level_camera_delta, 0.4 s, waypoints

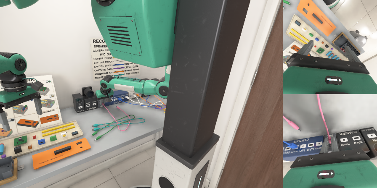R -250 498 998, -28 88 39, -81 0 -58, 10. L -423 335 506, 0 100 0, -36 0 -93, 110. Base. Camera 548, 2 39 92, 100 -5 0

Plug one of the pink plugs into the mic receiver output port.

R499501502502500502515 L499500502500500500500 B501500500
